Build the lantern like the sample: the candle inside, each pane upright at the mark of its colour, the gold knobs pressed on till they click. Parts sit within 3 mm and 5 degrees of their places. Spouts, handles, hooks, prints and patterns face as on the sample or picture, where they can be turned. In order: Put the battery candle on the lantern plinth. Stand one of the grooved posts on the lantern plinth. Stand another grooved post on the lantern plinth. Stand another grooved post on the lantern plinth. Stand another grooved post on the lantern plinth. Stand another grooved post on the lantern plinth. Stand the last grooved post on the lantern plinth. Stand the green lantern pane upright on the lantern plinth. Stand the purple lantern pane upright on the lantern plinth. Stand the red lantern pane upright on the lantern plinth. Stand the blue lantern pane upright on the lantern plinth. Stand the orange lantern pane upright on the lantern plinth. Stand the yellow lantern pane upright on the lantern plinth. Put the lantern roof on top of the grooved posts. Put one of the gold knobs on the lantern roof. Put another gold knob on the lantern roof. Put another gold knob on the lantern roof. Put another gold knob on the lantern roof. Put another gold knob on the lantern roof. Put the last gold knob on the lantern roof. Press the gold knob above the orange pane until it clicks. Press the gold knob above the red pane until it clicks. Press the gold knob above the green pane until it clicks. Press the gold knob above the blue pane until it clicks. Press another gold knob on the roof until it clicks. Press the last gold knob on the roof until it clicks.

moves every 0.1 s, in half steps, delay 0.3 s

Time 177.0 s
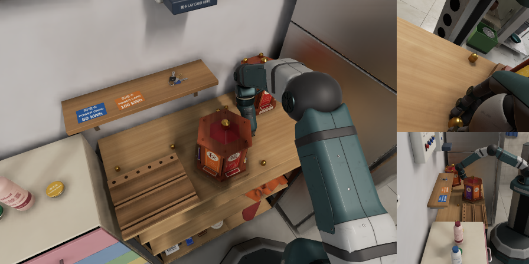C553 R547675382507597522504521402012t515534624i524561625m506561625e553572324

hold
R501484499
R503464497
R507440490500502500500
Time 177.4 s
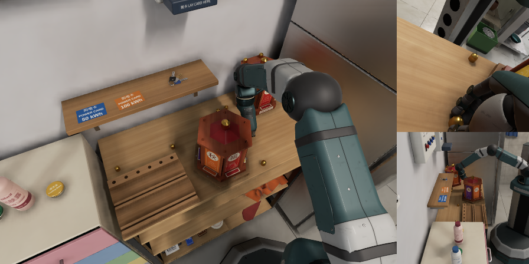C553 R547675382507597522504521402011t515536624i524561625m507561625e553572324

R512424483
R512410478
R511402473
R507400469t501511497i499494499m499493498
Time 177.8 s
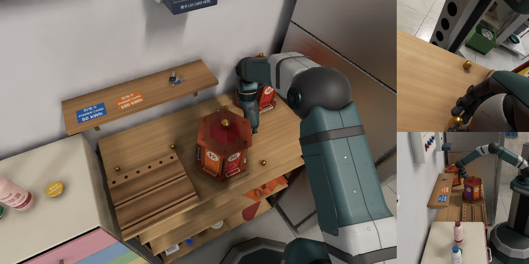C553 R548666381507597522504521402011t515536624i524561625m507561625e554568322

R504400466t501513496i498493498
R495402463t501514496i498492498m500492497
R487408460499496499500
R477422458499492499500i499492497
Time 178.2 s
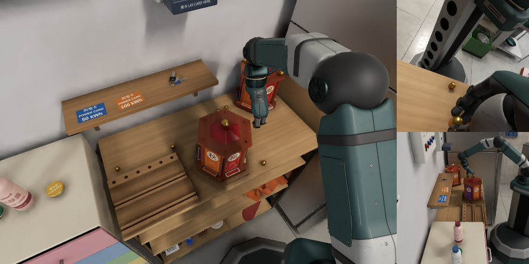C553 R550646375506597522503522402010t515536624i524561625m506561625e556555313

R469438461499490499500t501514495
R457464466499488499500
R453488473500488500500t501509497i499495498m499494497
R458510482500488500500
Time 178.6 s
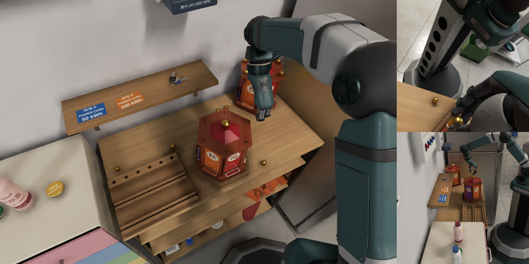C553 R547628367506597522507522403010t515536624i524561625m507561625e556544302

R468518489499490501500
R483516494t501510497m500495498
R496506498
hold
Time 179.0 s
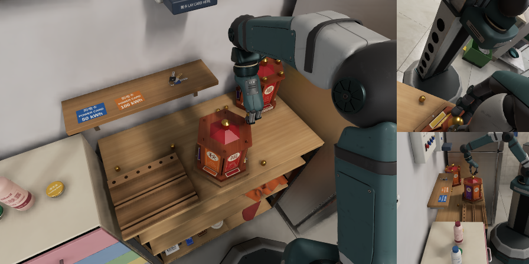C553 R537626362504597523515522404010t515535624i524561625m506561625e553541296

hold
R501500501500500500500
hold
R500502500
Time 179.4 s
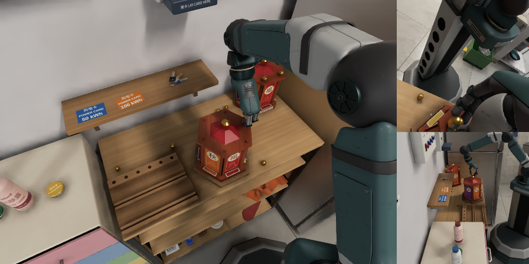C553 R536627361504597522517521404010t515535624i524561625m506561625e551541297

R500506500499500499500
R500510500497500500500
R501510501
R501512499
R501510499
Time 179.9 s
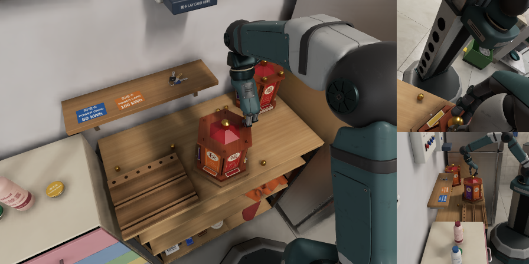C553 R536628361504598521517520404010t515535624i524561625m506561625e551541297

hold
hold
hold
Rt500505499i499497499m500497499
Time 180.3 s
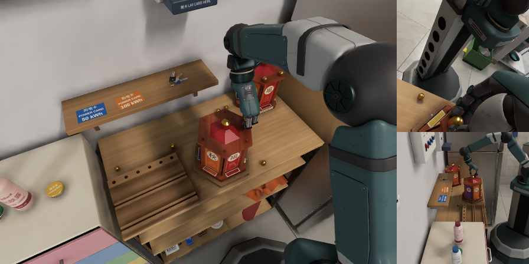C553 R536630361504598521517520403010t515535624i524561625m506561625e551542298

Rt500499500i500499500m500499500
Rt500498500i500502500m500502500
Rt500496500i500504500m500505500
Rt500493500i500507500m500507500
Rm500505500
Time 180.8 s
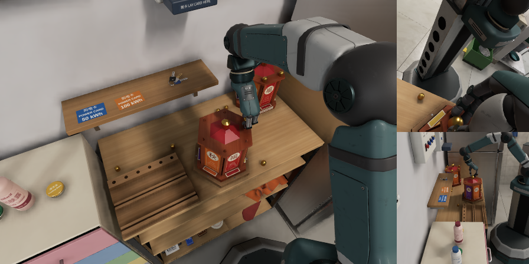C553 R536630361504598521517520403012t515534625i524561625m506561625e551542298

Ri500502500m500502500
hold
Rm500499500
hold
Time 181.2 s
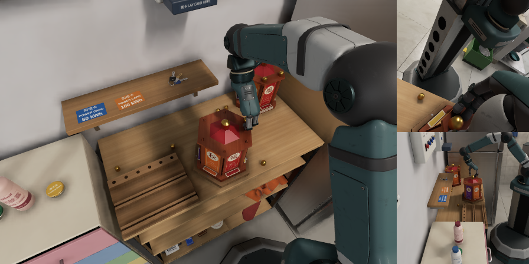C553 R536630361504598521517520403026t515527625i524568625m506568625e551542298

R500490500
R500470500
R504464496501504499500
R513472488507514496500
R525486477513528493500
R535492467520544489500
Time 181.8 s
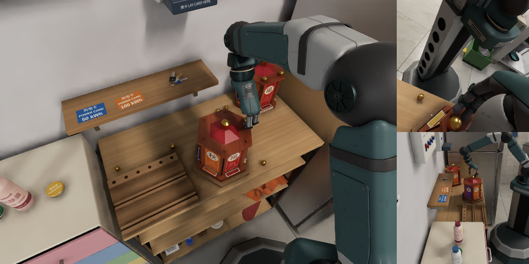C553 R536628361504598521517520403026t515526625i524567625m506567625e551542297

R541498464524556488500
R539504466526564487500
R538508470526566489500
R533510474524566491500
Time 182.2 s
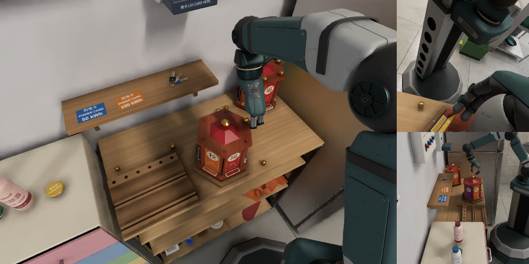C553 R541624357513595528500528404026t515526625i524567625m506567625e555536290

R529514481524562494500
R524516485521560496500
R522518488520556498500
R519518491518552499500
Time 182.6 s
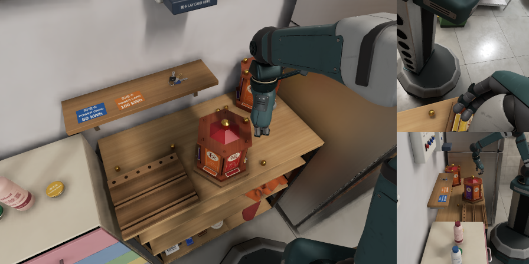C553 R550625351536587534461547421026t515526625i524567625m506567625e559531279

R516520493517550500500
R514524495516552502500
R511526497517554503500
R510528499518556505500
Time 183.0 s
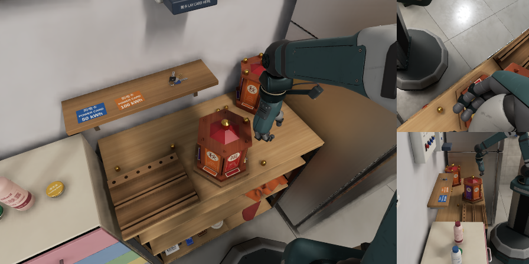C553 R555628348551581529435558450026t515526625i524567625m506567625e562528274

R507530499521560508500
R506534500521564510500
R504536502522568512500
R503538503522568515500
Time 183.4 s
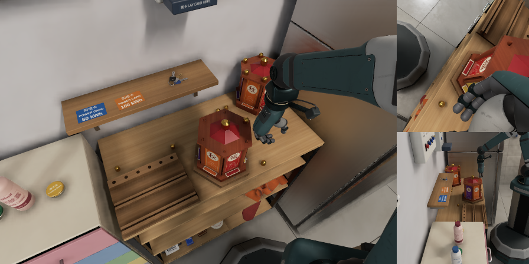C553 R558634347558580517421560486026t515526625i524567625m506567625e563528272

R503538503522568518500
R501538501522568520500
R501540501522568523500
R501542501522568526500
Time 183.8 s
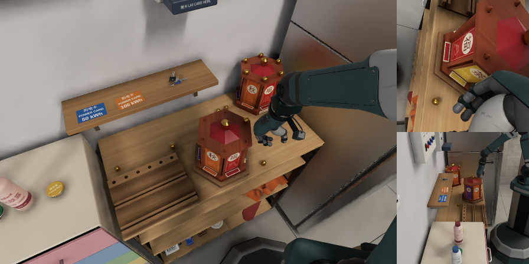C553 R559641347555583502421552534026t515526625i524567625m506567625e564527271

R500544500522566529500
R500546500522564532500
R501550499522562532500
R503556497520558533500
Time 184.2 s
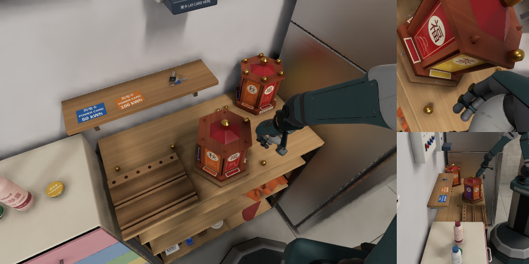C553 R559650347539592491442532575026t515526625i524567625m506567625e565528272

R503556497518550530500
R503550497515538524500
R504534499509524516500
R503516500
